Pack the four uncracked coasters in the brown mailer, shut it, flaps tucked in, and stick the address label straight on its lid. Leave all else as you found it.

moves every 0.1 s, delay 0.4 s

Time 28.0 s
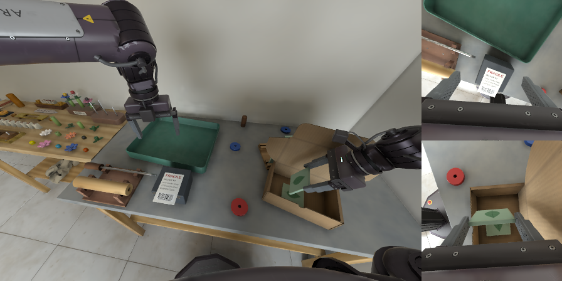C545 R577603307458588521545500589080e623529219 L457580334500600500599500513110e416502271

R510514494498500496500
R516513490496500493500
R519516489495500490500
R517518490495500490500
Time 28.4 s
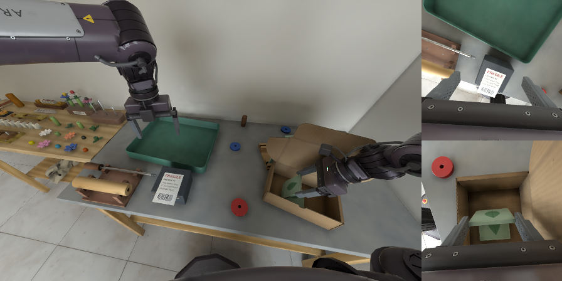C545 R578618310458588521545500590080e625531225 L457580334500600500599500513110e416501271

R514520492496500491500
R510521493496500492500
R506518495496500493500
R503514496497500494510
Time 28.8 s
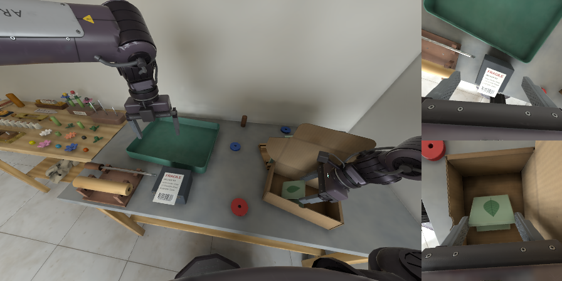C545 R583623308465592518544500590080e625531228 L457580334500600500599500513110e416502271

R501507497498500496509
R500502498
hold
R500499499500500500500
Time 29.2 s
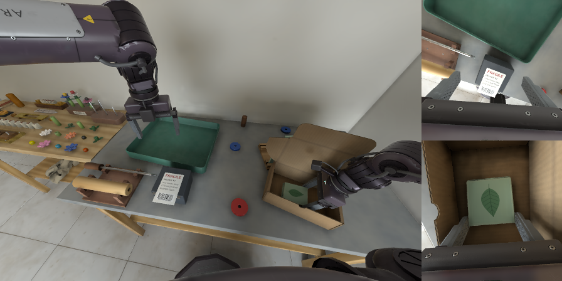C545 R589633304477597511544500590080e626533233 L457580334500600500599500513110e416502271

hold
hold
hold
R499483498
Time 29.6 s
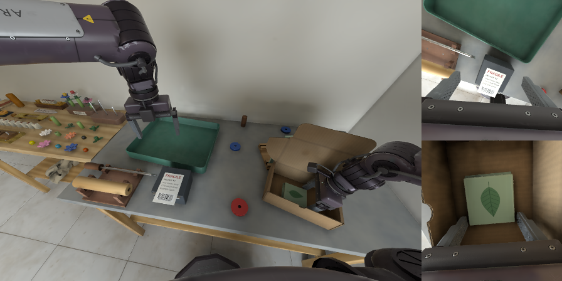C545 R590635304480598510545500590089e627534235 L457580334500600500599500513110e416502271

R498466497
R497458496500501500500e496492485
R497457495500503502500e496495482
R496460495501508505500
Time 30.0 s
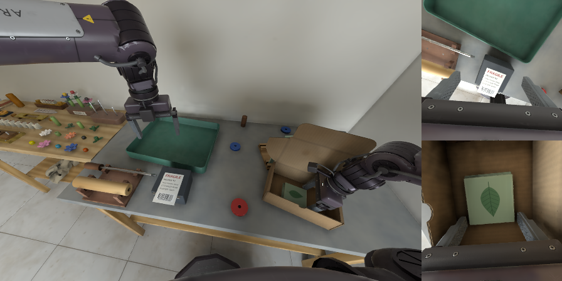C545 R590634304480598509544500590089e627534234 L457580334500600500599500513110e416502271

R495464494501513508500
R495464493500515509500
R496463494500515510500
R497461496500515510500
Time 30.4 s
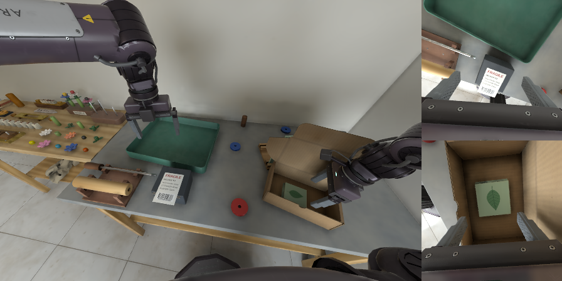C545 R589616303478597511548501588089e625530227 L457580334500600500599500513110e416502271

R499458497499515509500
R501456499498515509500
R502455501497515509500
R504453505497515508500e497492501
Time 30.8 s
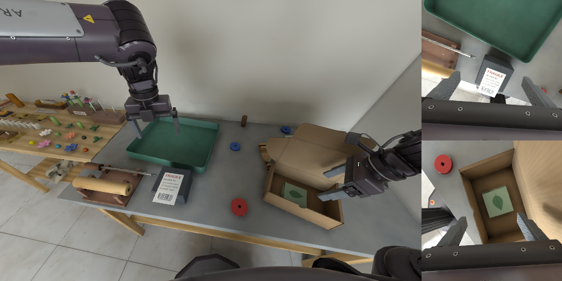C545 R587600300468593518566508575089e621527214 L457580334500600500599500513110e416502271

R507451508496514508500e495482506
R510452512495514507500e494476513
R513454517495513506500e490467518
R516459523494512504500e488463526
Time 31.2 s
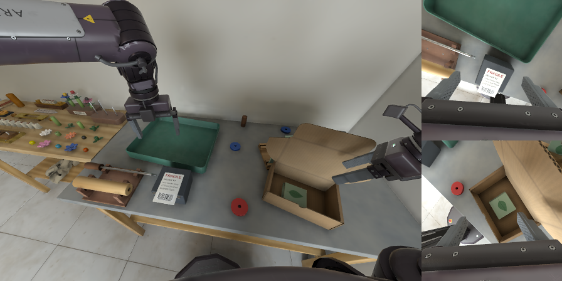C545 R588580301461589523580520557089e618528208 L457580334500600500599500513110e416502271

R519466529494511502500e488464535
R519481537494510501500
R519497542493509500500
R515515540493508498500
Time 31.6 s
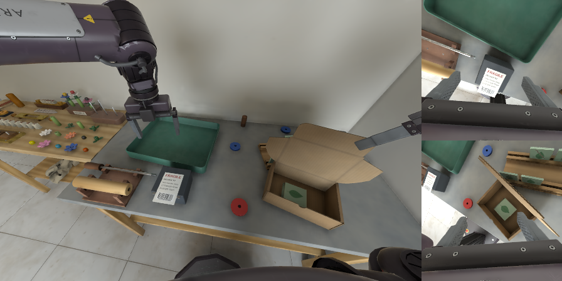C545 R593559308457587525587532537089e614517212 L457580334500600500599500513110e416502271

R510529535493507496500
R505539529493506494500e505507541
R502544524493505493500
R499547519493504491500
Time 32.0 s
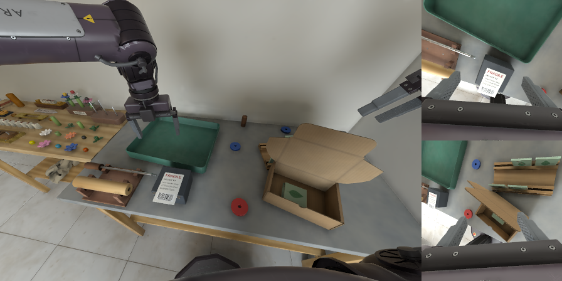C545 R602554324460589522591536520089e610503230 L457580334500600500599500513110e416502271

R497548516493503489500
R495549513493502488500
R494549511493501487500
R493547508494500486500
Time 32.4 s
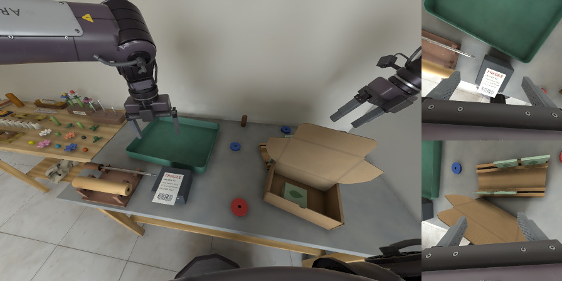C545 R604571337469594514595530508089e610504248 L457580334500600500599500513110e416501271

R493543506495499487500
R495533503496499491500
R498523500498499495500
R499517499500500497500
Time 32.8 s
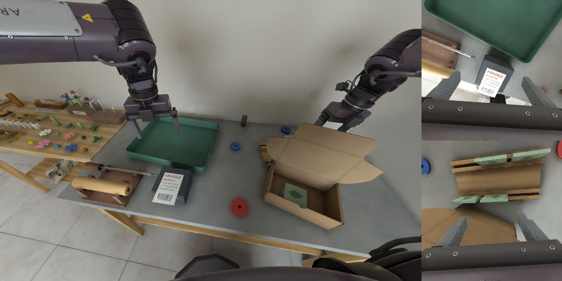C545 R602593344488599503599512503089e607506263 L457580334500600500599500513110e416501270

R499513498
R500507498
hold
R499499499
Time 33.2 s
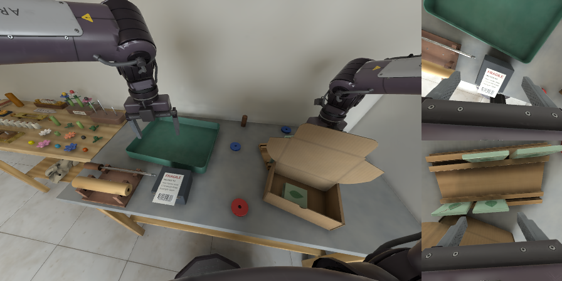C545 R601607345500600497600500504089e603508274 L457580334500600500599500513110e416501270

hold
R499500499
R499505499
R499509499
R499511499
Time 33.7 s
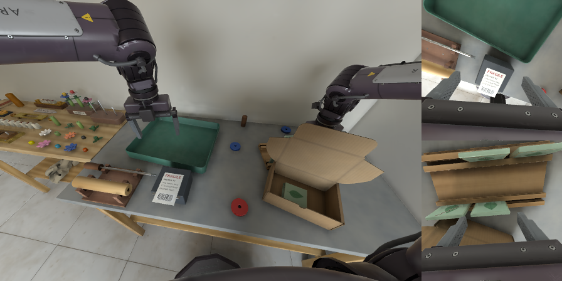C545 R601610345500600498600500504089e603509275 L457580334500600500599500513110e416501270

R499511498
R499511498
R500510498
R500506498
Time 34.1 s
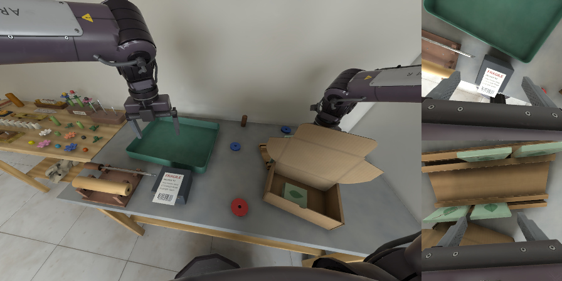C545 R600613345500600498600500504089e603510276 L457580334500600500599500513110e416501270

hold
hold
R499498499500500500494
hold
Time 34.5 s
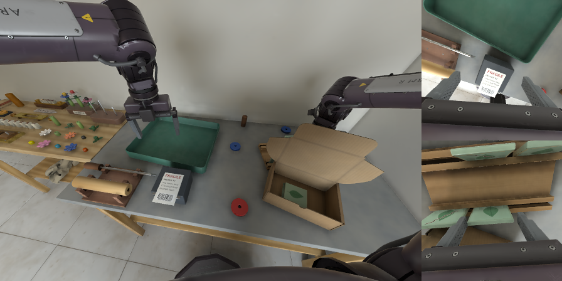C545 R601618345500600498600500504089e604512278 L457580334500600500599500513110e416501270

R499499499
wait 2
R499499498500500500494
hold
R499499499500500500494
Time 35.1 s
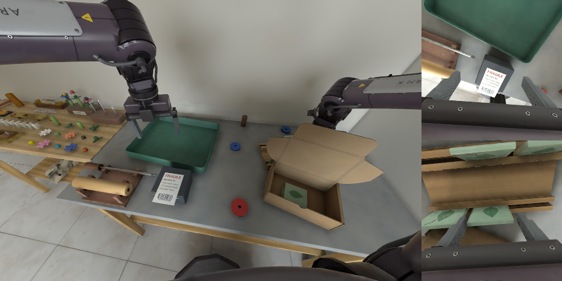C545 R600618345500600497600500504087e604513278 L457580334500600500599500513110e416501270

hold
hold
hold
hold
R500487499
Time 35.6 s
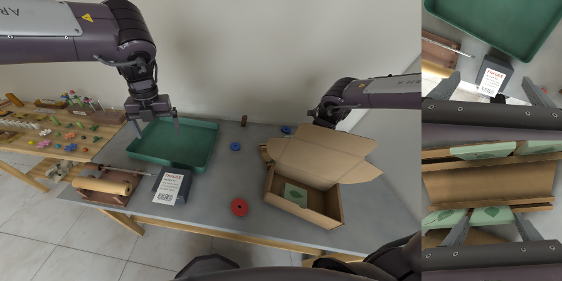C545 R600618345500600497600500504080e604513278 L457580334500600500599500513110e416501270

R500473499
R499461498e496487492
R498454498e498490491
R495452501502498502500e498491491
R490455504504495505500
R484464506506493508500
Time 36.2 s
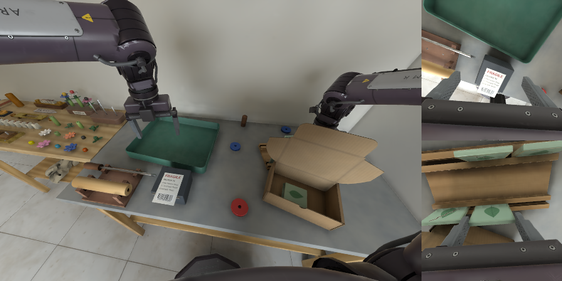C545 R600613345500600497600500504080e603510276 L457580334500600500599500513110e416501270

R480472507507491510500
R477474507508489511500
R476473507509489511500
R475472504510489511500
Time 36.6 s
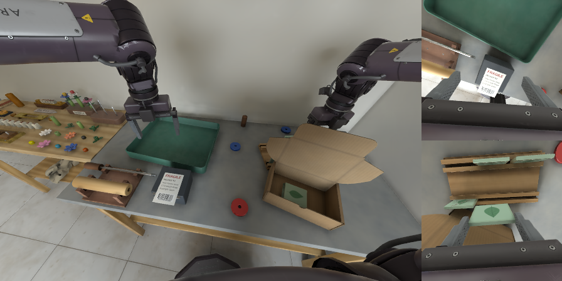C545 R599596346498600500600502506080e603506270 L457580334500600500599500513110e416501270

R473471501510489511500
R472469498510488511500
R471468495510488510500
R469468489510488509500
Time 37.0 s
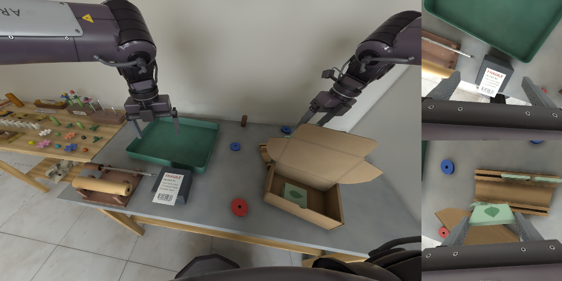C545 R589582350480597511596517524080e607505264 L457580334500600500599500513110e416501270

R469469483510488508500
R471472473510488508500
R473477465510488507500
R481488462509490505500
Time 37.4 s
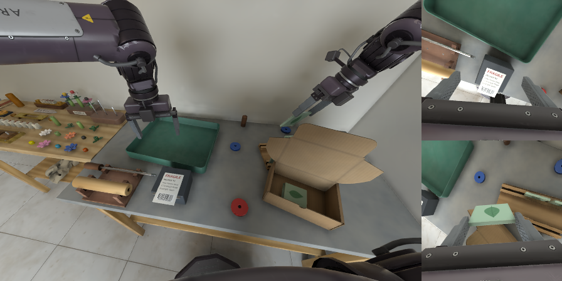C545 R577568350462590520586527544080e612508257 L457580334500600500599500513110e416501270

R489498462508492503500
R494505465506492502500e516538485
R498510471505493500500e511531487
R500514475504495499500e505519482
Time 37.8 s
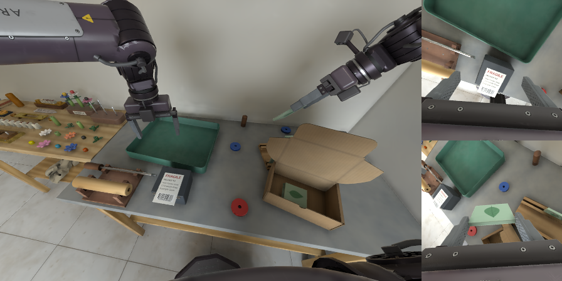C545 R565557339447581525573527563080e620517246 L457580334500600500599500513110e416501271

R502515476503495499500e501507472
R506520474504494498500e497500462
R511530471505493497500e494502457
R516538472505493495500e491501460
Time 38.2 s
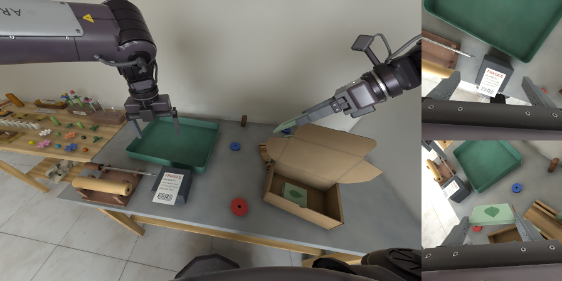C545 R561558325442577528564522574080e627533239 L457580334500600500599500513110e416501271

R519543477504493493500e491498469
R520546482503493491500
R522546487502493490500
R522544491500494489500
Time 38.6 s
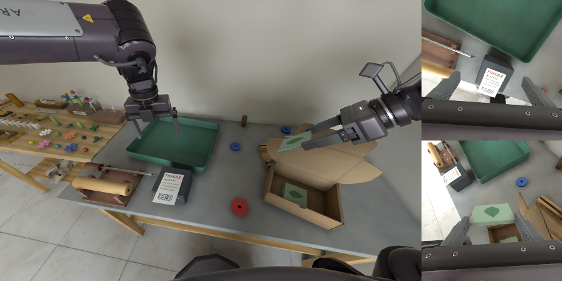C545 R564568314442576527557515581080e626536222 L457580334500600500599500513110e416501271

R521542494498495488500
R516531496498496491500
R507513497
R501501498500500499500
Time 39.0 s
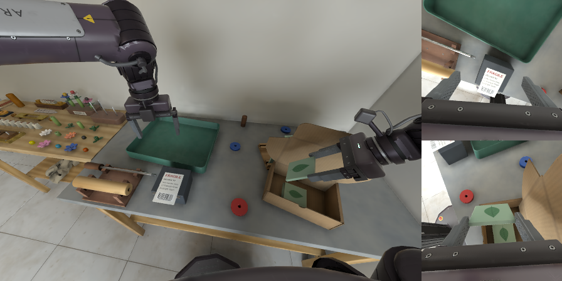C545 R573588307448582525549504587080e621533212 L457580334500600500599500513110e416502271

hold
hold
R499499499
hold
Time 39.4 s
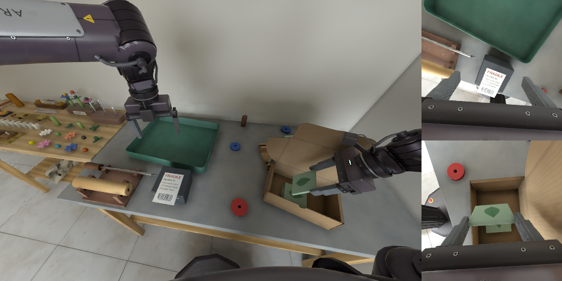C545 R580602305457588520544501590080e621529215 L457580334500600500599500513110e416502271

R499499500
hold
R499499499
hold
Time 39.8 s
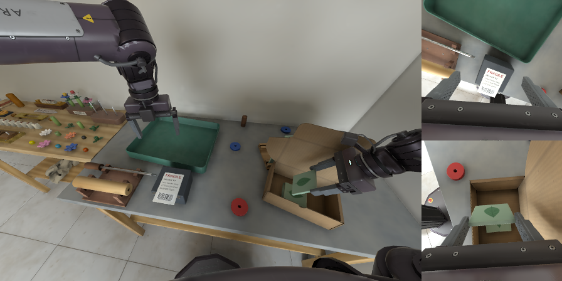C545 R580602305458588521544500590080e622529215 L457580334500600500599500513110e416502271

hold
R501512501
R502525504
R502530505
R503528505
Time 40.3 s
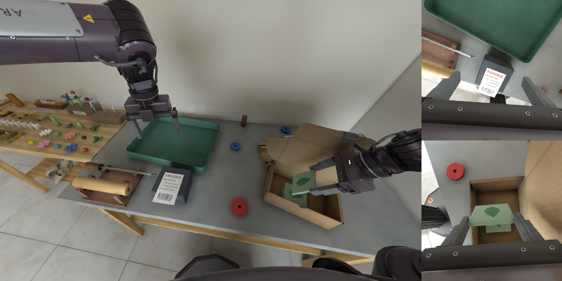C545 R580602305458588521544500590080e622529215 L457580334500600500599500513110e416502271

R502523503
R502518500500500498500
R507514496499500496500
R512513492497500493500e503503506
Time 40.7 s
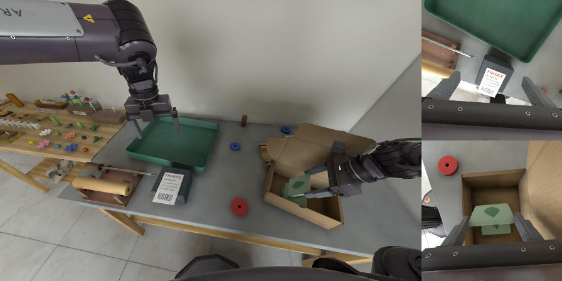C545 R581611307457588520544501590080e623530219 L457580334500600500599500513110e416502271

R514515491495500491500
R513517492495500490500
R511519493495500490500
R509519494496500491500
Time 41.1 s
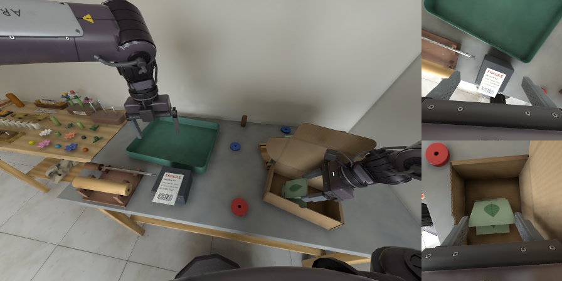C545 R584621307461590519544500590080e625531223 L457580334500600500599500513110e416502271

R505516496497500493500
R503512497497500494510
R501506498498500496509
hold
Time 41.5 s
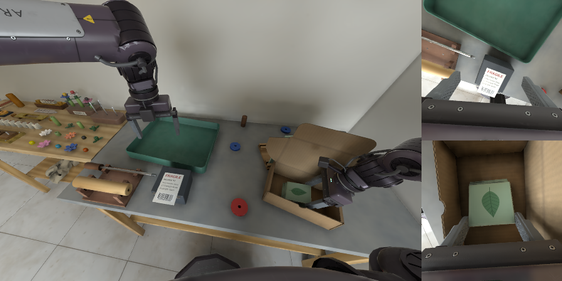C545 R590629304474596513544500590080e626532228 L457580334500600500599500513110e416502271

hold
hold
hold
hold
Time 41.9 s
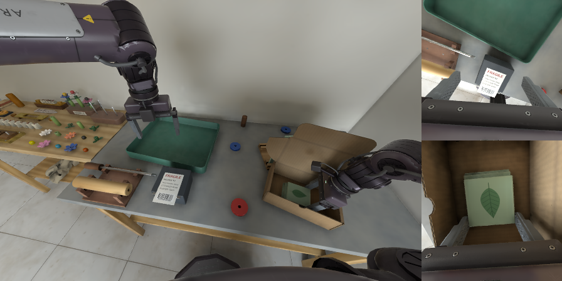C545 R591633304480598510544500590080e627534232 L457580334500600500599500513110e416502271

hold
R499482498
R498465496
R500457493501503501500
R503455490501506503500
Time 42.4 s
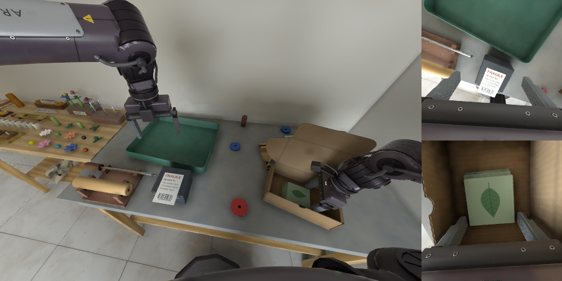C545 R591633304480598510544500590089e627535232 L457580334500600500599500513110e416502271

R509454486500510506500e489491467
R515455484500514507500e486494463
R520454487500516508500
R523453492499517507500
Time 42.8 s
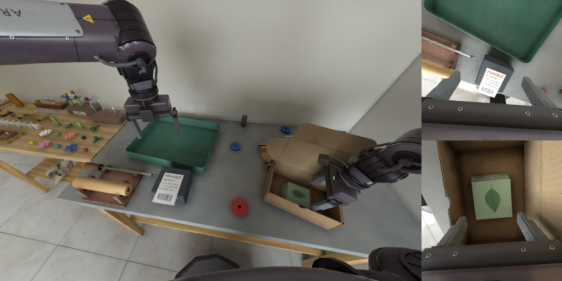C545 R591621302480597511546500589089e625531226 L457580334500600500599500513110e416501271

R526454499499516506500e489485492
R528456505499515506500e490478502
R530458511499514505500e494478512
R531461516498514504500e494474520
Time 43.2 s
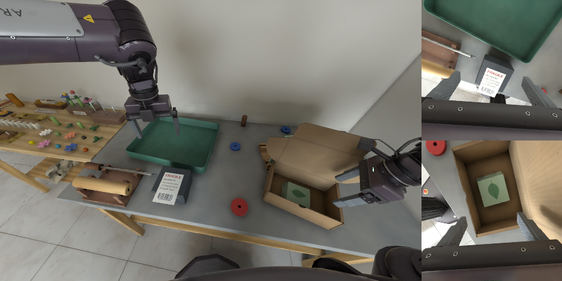C545 R598601297473595516562505578089e618527210 L457580334500600500599500513110e416501271

R532465521498513504500e494471528
R531469527498512503500e496475536
R530475534498512502500
R528482539498512501500
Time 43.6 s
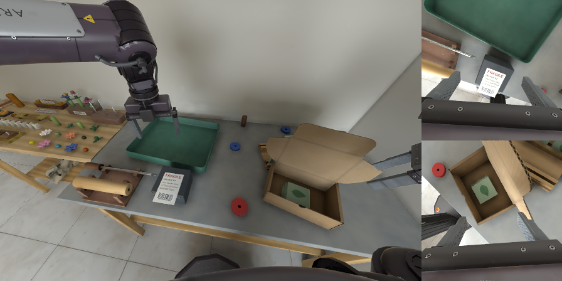C545 R610581299469593521578512561089e614519209 L457580335500600500599500513110e416502271

R525490544498511500500e498488551
R520499547498511499500
R514509548498510498500
R508517547498509498500
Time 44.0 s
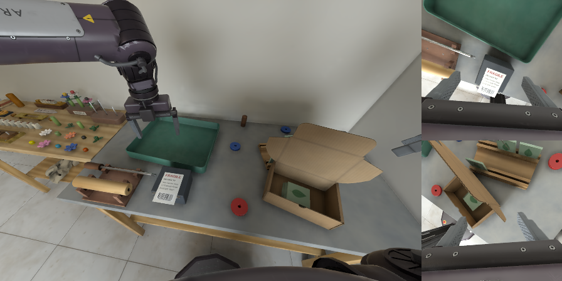C545 R623568309468592524587518546089e612507225 L457580334500600500599500513110e416502271

R502524545498509497500
R496529542498509496500
R492533538498508494500
R489536535499507494500
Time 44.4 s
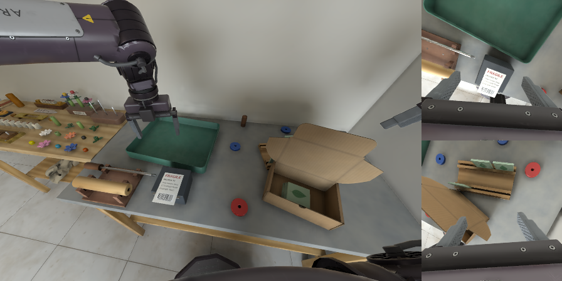C545 R634566332473593525594520529089e611505247 L457580334500600500599500513110e416501271

R486538532499506494500
R484538530499505493500
R482539527499505492500
R482537523499504492500
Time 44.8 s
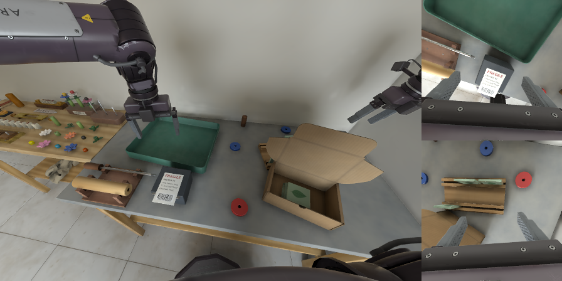C545 R633579351481595523598515515089e610510263 L457580334500600500599500513110e415501270

R486530515500503494500
R491522508500501496500
R496517504
R499514503
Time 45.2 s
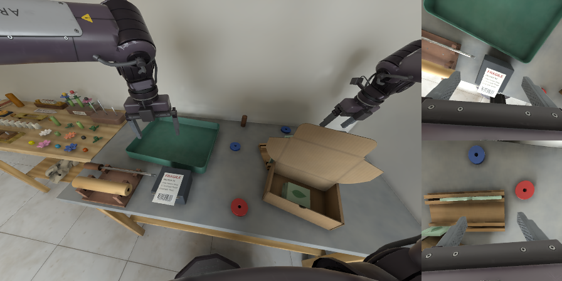C545 R627597365493597522600506507089e608515275 L457580334500600500599500513110e415501270

R499508501
hold
hold
hold
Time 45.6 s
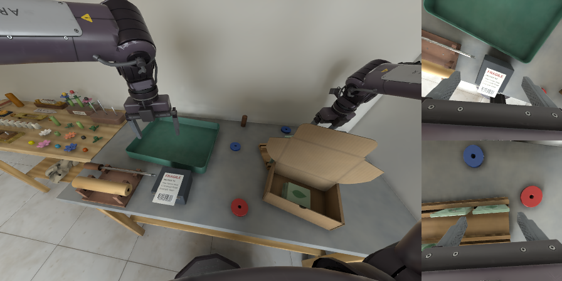C545 R623608370499598520600500504089e606519282 L457580334500600500599500513110e416501270

hold
hold
hold
R499498498
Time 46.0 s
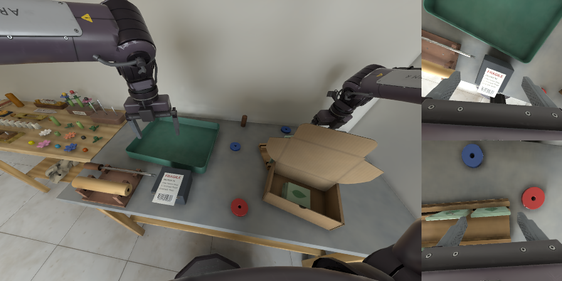C545 R623611371499598521600500504089e606520283 L457580334500600500599500513110e416501270

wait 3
R499504499500501500500
R500509500
R500511501
R499511501
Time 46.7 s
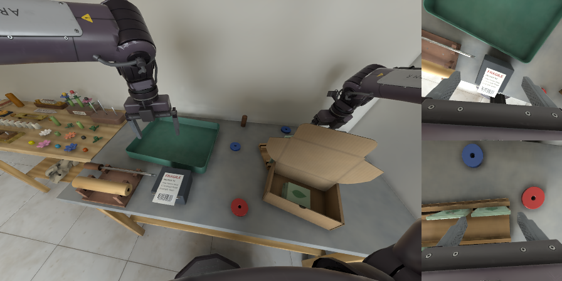C545 R623610371499598521600500504089e606520283 L457580334500600500599500513110e416501270

R499511501
R499509501
R499505500
hold
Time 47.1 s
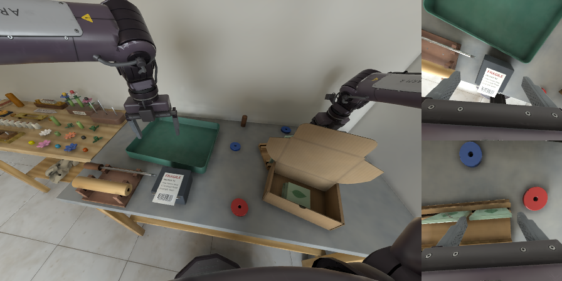C545 R623615372499598521600500503089e606522284 L457580334500600500599500513110e416501270

hold
R499498498501500500494
hold
R500499499500500500500
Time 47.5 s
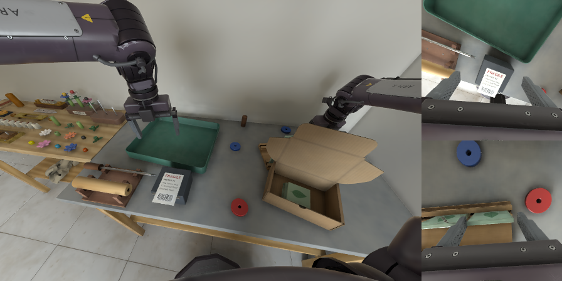C545 R623618372499598521600500503089e605524285 L457580334500600500599500513110e416501270

hold
hold
R498498498500500500494
hold
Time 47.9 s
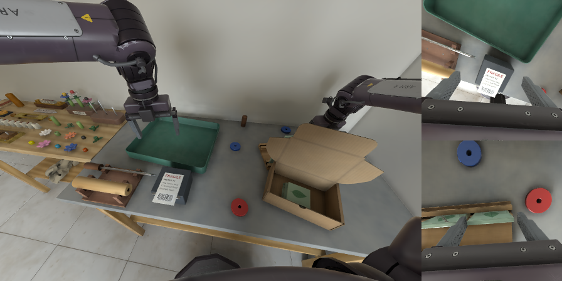C545 R623618372499598521600500503089e606524285 L457580334500600500599500513110e416501270

R499498498500500500494
hold
hold
hold
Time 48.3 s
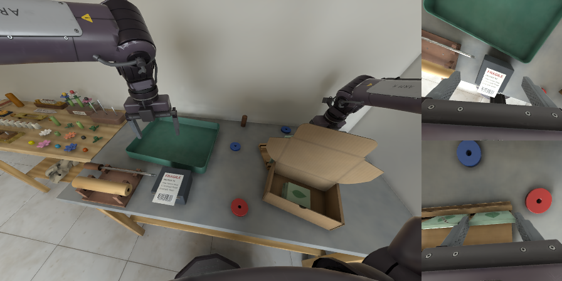C545 R623618372499598521600500503080e606524285 L457580334500600500599500513110e416501270

hold
R499486499
R499472499
R499460498
R498453497e493485497
R490451496501497500500
R481454494501493502500
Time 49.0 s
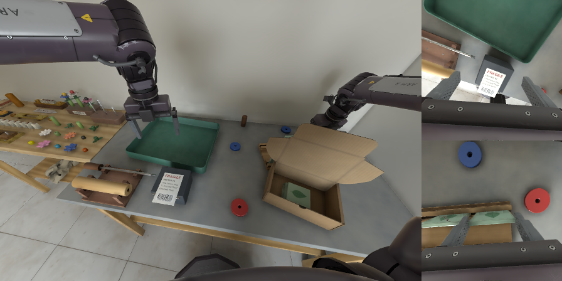C545 R623615372499598521600501504080e605523285 L457580334500600500599500513110e415501270

R469461489501489503500
R459467486502486504500
R456470483502485504500
R456471482502485505500
